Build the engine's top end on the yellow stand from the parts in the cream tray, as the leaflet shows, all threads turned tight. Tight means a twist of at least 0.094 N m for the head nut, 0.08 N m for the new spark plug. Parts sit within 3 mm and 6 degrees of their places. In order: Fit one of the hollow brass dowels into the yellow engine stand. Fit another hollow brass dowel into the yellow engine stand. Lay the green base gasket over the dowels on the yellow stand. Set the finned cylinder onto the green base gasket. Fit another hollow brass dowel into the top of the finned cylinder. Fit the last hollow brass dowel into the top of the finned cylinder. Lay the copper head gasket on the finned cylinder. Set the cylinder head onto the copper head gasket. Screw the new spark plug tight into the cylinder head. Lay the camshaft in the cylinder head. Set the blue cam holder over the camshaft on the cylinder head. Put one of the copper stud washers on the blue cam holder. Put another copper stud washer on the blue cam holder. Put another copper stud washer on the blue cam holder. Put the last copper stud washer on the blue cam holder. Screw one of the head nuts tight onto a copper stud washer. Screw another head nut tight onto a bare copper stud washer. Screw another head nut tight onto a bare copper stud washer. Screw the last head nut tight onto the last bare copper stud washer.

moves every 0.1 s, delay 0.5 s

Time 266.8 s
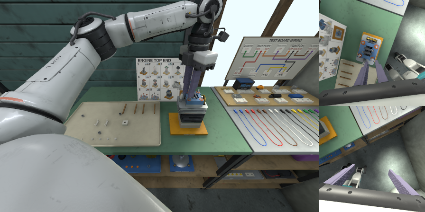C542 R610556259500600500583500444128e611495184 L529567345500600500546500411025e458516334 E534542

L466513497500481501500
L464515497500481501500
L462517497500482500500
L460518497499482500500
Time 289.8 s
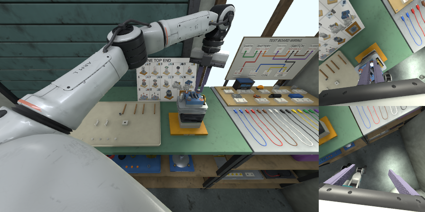C542 R610556259500600500583500444128e611495184 L547573360500600500584500445012e481519328 E534542

L499500500501552500500
L499500501501552500500
L499500501500553500500
L499500501500553500500
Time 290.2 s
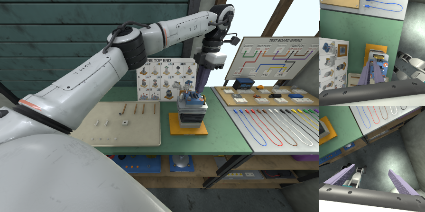C542 R610556259500600500583500444128e611495184 L547573360500600500518500402012e480520329 E534542

L499500501500553500500
L499500501501553500500
L499500501501553500500
L500500501500553500500
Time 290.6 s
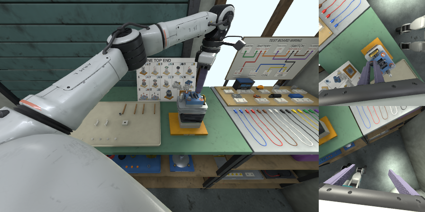C542 R610556259500600500583500444128e611495184 L547573359501600500442500419012e480521329 E534542

L500500501500553500500
L500500501501553500500
L500500501501549500500
L500500501500530500500
